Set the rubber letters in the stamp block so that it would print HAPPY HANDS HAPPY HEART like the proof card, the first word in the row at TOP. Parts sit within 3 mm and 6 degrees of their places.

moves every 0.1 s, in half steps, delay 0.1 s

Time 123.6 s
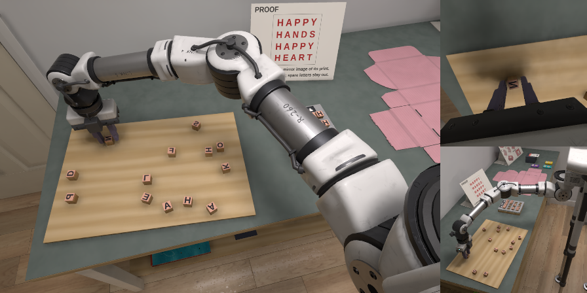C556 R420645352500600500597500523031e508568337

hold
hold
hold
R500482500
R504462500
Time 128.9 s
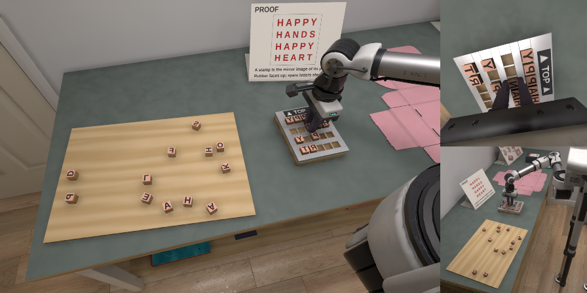C556 R565642363501600500477500597020e629558303

hold
hold
hold
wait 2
R500480500
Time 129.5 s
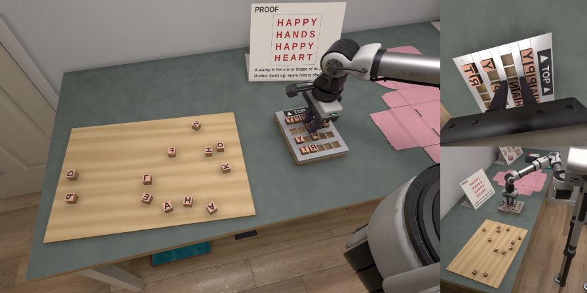C556 R565642363501600500477500597026e629558303

R494462499500500500505
R461458491500504500500e491484511
R422468483500510500500
R391482476500522500500
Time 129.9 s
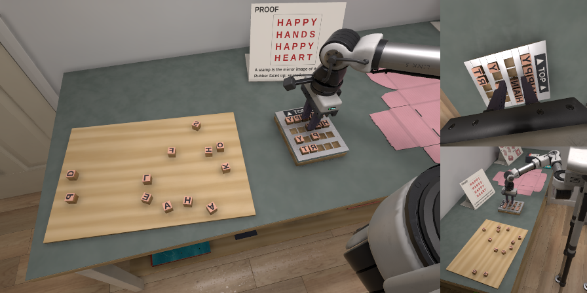C556 R560635361501600500479500598031e629555303

R379492474500532500500
R374498471500538500500
R374500471500542500500
R371500471500544500500
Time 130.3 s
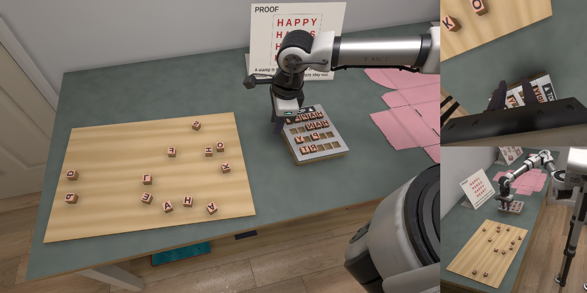C556 R535633355501600500502500600031e618554318

R373500472499544502500
R373500472499544502500
R374500471500544500500
R374500471500546500500
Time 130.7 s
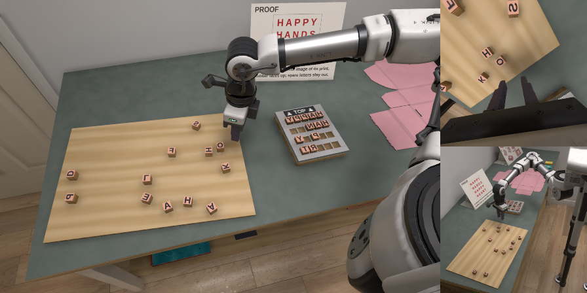C556 R508633349501600500533500594031e598553334

R374500471500546500500
R373500472499544502500e379514541
R373500472502544501500e380514532
R373500472502544501500
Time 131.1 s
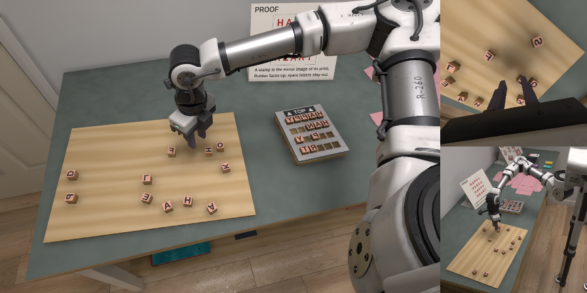C556 R482633343501600499561500579031e573554344

R373500472502544501500
R373500472500544500500
R373500472500544500500
R373500472501544503500
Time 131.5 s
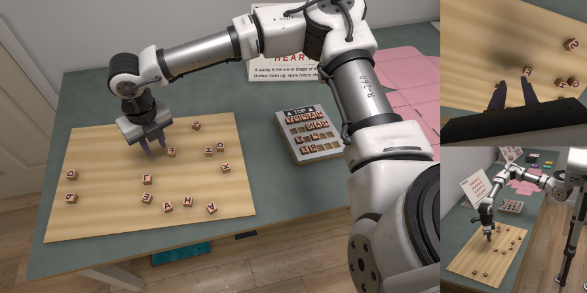C556 R455633336501600499583499556031e547557347

R373500472501544503500
R373500472502544501500
R373502472502544501500
R376504474502538501500
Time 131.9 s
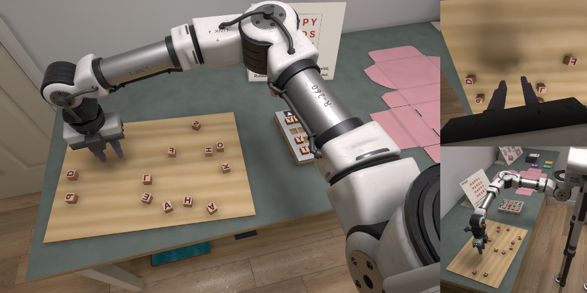C556 R428633330501600500596500527031e521559342

R383506478502532501500
R404516482502522501500
R429526487502512501500
R462526494
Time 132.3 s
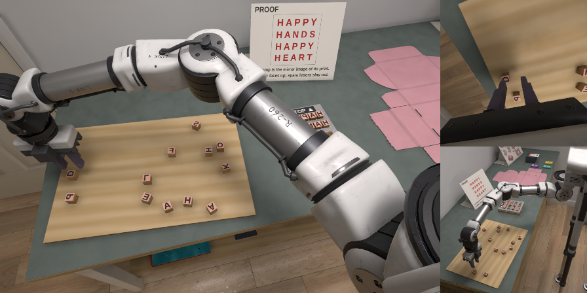C556 R406636325501600500600499506031e498563330

R487518499
R498508503
hold
hold
